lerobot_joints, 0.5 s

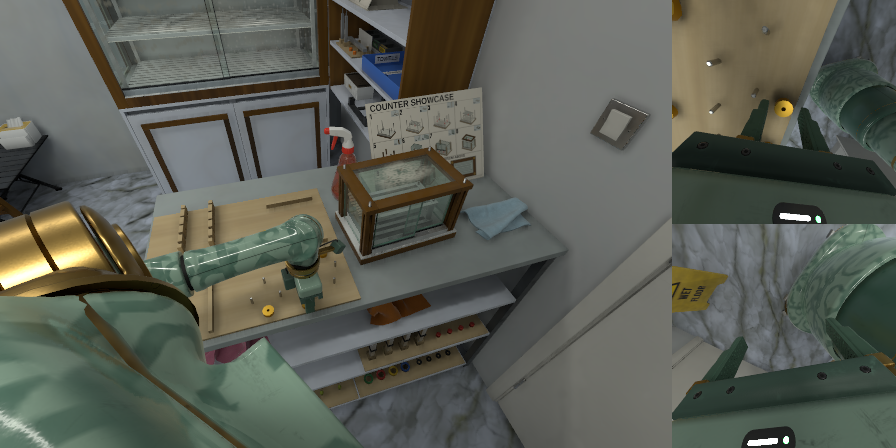R joints -38 9 -10 75 10 -39 5, -9 -254 641, 1 0 -100, -32 95 -1, 110. L joints -3 44 -13 108 77 -110 -149, 312 366 896, -2 0 -100, -44 -90 1, 42. Torso joints 477. Base. Camera 87 56 1517, 51 49 -71, 69 -72 0
{"right_j1.pos": -38.3, "right_j2.pos": 8.7, "right_j3.pos": -9.8, "right_j4.pos": 75.4, "right_j5.pos": 9.7, "right_j6.pos": -38.9, "right_j7.pos": 4.6, "right_grip.pos": 100, "left_j1.pos": -3.2, "left_j2.pos": 44.5, "left_j3.pos": -12.9, "left_j4.pos": 108.4, "left_j5.pos": 77.2, "left_j6.pos": -110.0, "left_j7.pos": -148.9, "left_grip.pos": 38, "t1.pos": 476.8, "forward.pos": 0.0, "left.pos": 0.0, "turn_left.pos": 0.0}

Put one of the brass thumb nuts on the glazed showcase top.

{"right_j1.pos": -38.3, "right_j2.pos": 8.7, "right_j3.pos": -9.8, "right_j4.pos": 75.3, "right_j5.pos": 9.7, "right_j6.pos": -38.9, "right_j7.pos": 4.5, "right_grip.pos": 100, "left_j1.pos": -3.4, "left_j2.pos": 43.3, "left_j3.pos": -13.5, "left_j4.pos": 106.5, "left_j5.pos": 74.6, "left_j6.pos": -107.6, "left_j7.pos": -151.0, "left_grip.pos": 38, "t1.pos": 476.9, "forward.pos": 0.1, "left.pos": 0.0, "turn_left.pos": 0.0}
